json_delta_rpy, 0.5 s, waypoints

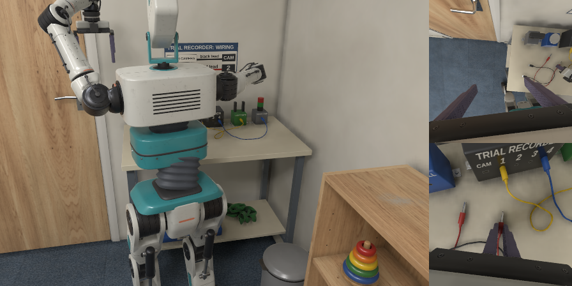R 411 -279 16, 21 -15 -97, -59 -81 0, 13. L 484 175 421, 0 0 -100, 0 -100 0, 128. Base. Camera -1088 358 701, 82 -40 -41, -43 -90 2

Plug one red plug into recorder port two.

{"right": {"position": {"x": 11.0, "y": -29.6, "z": 63.7}, "rotation": {"roll": 0.0, "pitch": 0.2, "yaw": 8.7}, "grip": 0.00}, "base": {"forward": -0.1, "left": 0.0, "turn_left": 0.0}}
